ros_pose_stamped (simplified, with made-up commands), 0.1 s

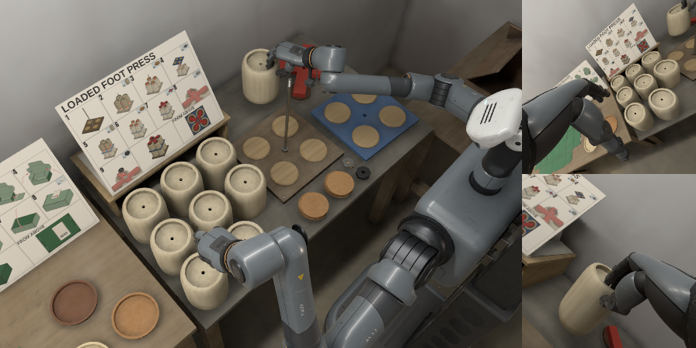R 761 -104 225, 44 9 -89, 87 18 45, 13, tips 17 29 123, 25 59 125, 6 59 125, -13 42 56. L 337 496 424, 0 0 -100, -100 0 0, 96, tips 17 13 122, 29 -106 123, 6 -107 125, -13 -40 67. Base. Camera 0 740 1399, 37 -38 -84, -72 -70 0
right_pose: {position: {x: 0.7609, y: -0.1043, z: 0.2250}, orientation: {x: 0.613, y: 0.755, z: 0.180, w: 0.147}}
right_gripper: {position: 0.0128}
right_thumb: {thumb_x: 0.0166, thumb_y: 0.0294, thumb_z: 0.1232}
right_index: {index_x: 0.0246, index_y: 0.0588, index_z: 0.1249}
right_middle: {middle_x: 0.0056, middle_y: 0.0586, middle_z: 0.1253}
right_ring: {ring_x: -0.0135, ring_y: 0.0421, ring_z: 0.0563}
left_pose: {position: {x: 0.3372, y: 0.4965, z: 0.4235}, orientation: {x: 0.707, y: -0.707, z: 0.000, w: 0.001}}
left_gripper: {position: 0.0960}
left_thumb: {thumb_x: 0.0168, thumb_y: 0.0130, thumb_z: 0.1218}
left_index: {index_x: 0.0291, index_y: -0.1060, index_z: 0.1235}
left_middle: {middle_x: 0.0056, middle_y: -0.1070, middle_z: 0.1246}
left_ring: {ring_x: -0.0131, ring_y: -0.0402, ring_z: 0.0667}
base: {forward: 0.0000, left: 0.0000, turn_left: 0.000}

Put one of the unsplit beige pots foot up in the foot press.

right_pose: {position: {x: 0.7104, y: -0.1088, z: 0.2145}, orientation: {x: 0.612, y: 0.756, z: 0.180, w: 0.146}}
right_gripper: {position: 0.0000}
right_thumb: {thumb_x: 0.0189, thumb_y: 0.0477, thumb_z: 0.1173}
right_index: {index_x: 0.0236, index_y: 0.0487, index_z: 0.1214}
right_middle: {middle_x: 0.0056, middle_y: 0.0492, middle_z: 0.1208}
right_ring: {ring_x: -0.0133, ring_y: 0.0418, ring_z: 0.0571}
left_pose: {position: {x: 0.3365, y: 0.4965, z: 0.4237}, orientation: {x: 0.707, y: -0.707, z: 0.000, w: 0.000}}
left_thumb: {thumb_x: 0.0169, thumb_y: 0.0127, thumb_z: 0.1219}
left_ring: {ring_x: -0.0130, ring_y: -0.0402, ring_z: 0.0666}
